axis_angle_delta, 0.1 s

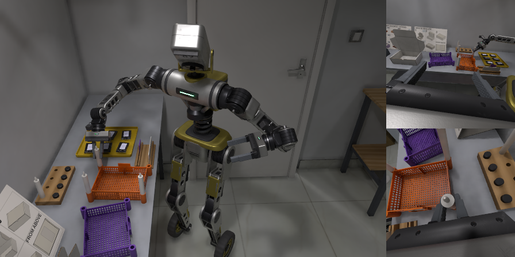R 389 -338 115, 54 36 -76, 57 -82 1, 21. L 273 310 345, 56 -79 -27, -83 -54 -14, 110. Base. Camera 1125 688 1070, -70 -45 -56, -54 84 -1

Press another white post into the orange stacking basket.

right position: 0.0 0.1 0.3; rotation: 0.56 0.83 -0.04 0.3; gripper: 0.0
left position: 0.1 0.0 0.0; rotation: 0.24 0.97 -0.02 0.1
base: 0.0 0.0 0.0
